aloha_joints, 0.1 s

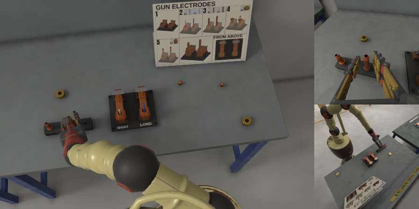R joints -36 5 53 90 -109 30 -41, 638 278 98, 76 -4 -65, -5 -100 0, 38. Torso joints 274. Camera 38 174 1428, 35 -17 -92, -44 -90 0
[-0.627, 0.084, 0.934, 1.564, -1.896, 0.525, -0.722, 0.29, 0.274]

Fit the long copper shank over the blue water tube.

[-0.626, 0.086, 0.940, 1.558, -1.906, 0.525, -0.714, 0.29, 0.274]
